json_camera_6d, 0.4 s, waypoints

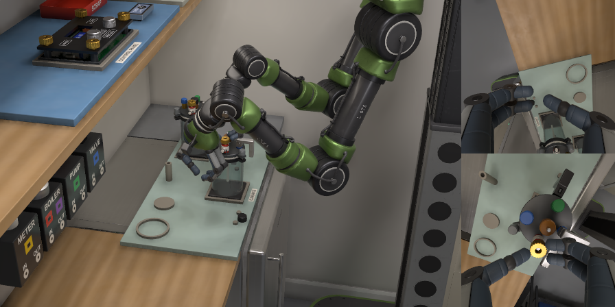R -15 -39 1925, 0 87 49, 95 -15 27, 21, tips 0 -19 129, 12 18 131, -12 19 131. L -70 57 1681, -1 87 49, -86 -26 44, 13, tips 0 16 129, 12 -15 131, -12 -15 130. Base. Camera 1117, 0 -87 -49
{"right": {"position": [-0.015, -0.039, 1.925], "rotation": [-0.309, -0.467, 0.828, 0.951, -0.151, 0.270], "gripper": 0.021, "thumb": [0.000, -0.019, 0.129], "index": [0.012, 0.018, 0.131], "middle": [-0.012, 0.019, 0.131]}, "left": {"position": [-0.070, 0.057, 1.681], "rotation": [-0.515, 0.417, -0.749, -0.857, -0.260, 0.445], "gripper": 0.013, "thumb": [0.000, 0.016, 0.129], "index": [0.012, -0.015, 0.131], "middle": [-0.012, -0.015, 0.130]}, "base": [0.000, 0.000, 0.000]}

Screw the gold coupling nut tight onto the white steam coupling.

{"right": {"position": [-0.014, -0.037, 1.927], "rotation": [-0.306, -0.466, 0.830, 0.952, -0.150, 0.267], "gripper": 0.010, "thumb": [0.000, -0.014, 0.129], "index": [0.012, 0.012, 0.130], "middle": [-0.012, 0.013, 0.130]}, "left": {"position": [-0.070, 0.057, 1.682], "rotation": [-0.515, 0.417, -0.749, -0.857, -0.260, 0.445], "gripper": 0.014, "thumb": [0.000, 0.015, 0.129], "index": [0.012, -0.015, 0.130], "middle": [-0.012, -0.014, 0.130]}, "base": [0.000, 0.000, 0.000]}
